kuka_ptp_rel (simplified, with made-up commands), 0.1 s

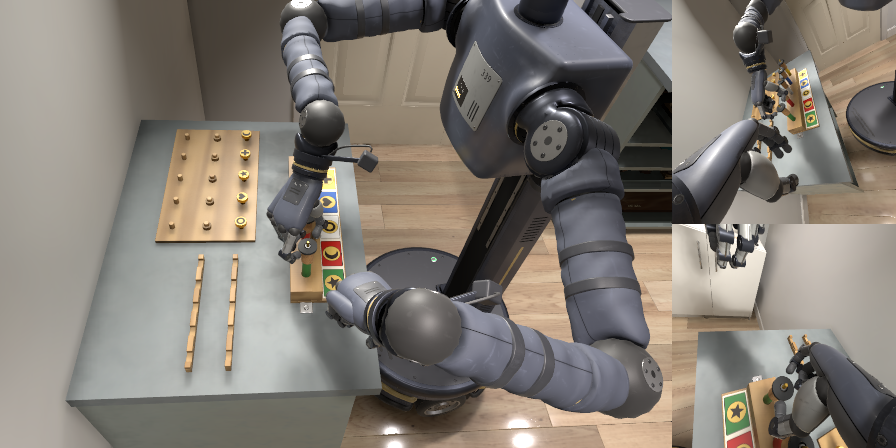R joints 82 5 -89 95 61 -60 57, 456 183 115, -16 13 -98, 74 67 -4, 26, tips 15 18 107, 16 74 108, 6 44 67, -10 42 59, -22 40 53. L joints 25 71 -1 102 110 -99 -54, 414 390 204, 0 0 -100, -21 98 0, 31, tips 15 -24 124, 24 -70 125, 6 -70 125, -10 -40 66, -21 -39 60. Torso joints 674. Base. Camera 571 695 829, -19 -61 -77, -98 21 8

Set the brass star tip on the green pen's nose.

R: GRIP(26.8)
R: SET_middle({middle_x 0.0, middle_y 0.0, middle_z 1.2})
R: SET_little({little_x 0.0, little_y -0.6, little_z 2.6})
L: GRIP(30.2)
